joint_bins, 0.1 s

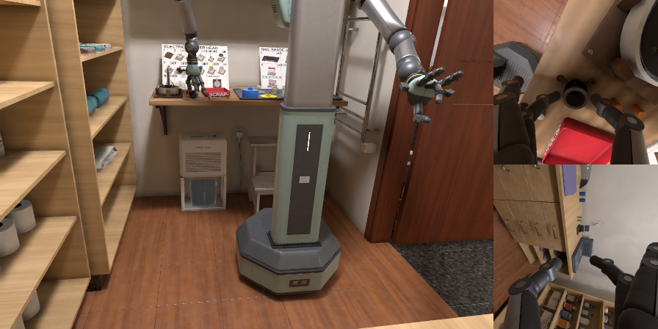R joints -42 24 -126 63 -4 -14 -58, -694 -149 1045, -92 25 -30, -32 -6 95, 44, tips 0 -31 145, 23 102 129, 0 30 147, -23 102 129. L joints 82 67 -123 87 -50 -1 -39, 431 494 897, -1 -1 -100, 86 50 -1, 46, tips 0 32 145, 23 -84 142, 0 -32 146, -23 -84 142. Torso joints 915. Base. Camera -1508 470 1220, 92 -14 -37, -14 -99 4

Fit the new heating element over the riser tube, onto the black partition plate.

128 128 128 128 128 128 128 89 128 128 128 128 128 128 128 128 128 128 128 128 128 128 128 128 128 128 128 101 128 128 128 128 125 125 128 128 128 128 125 125 128 128 128 128
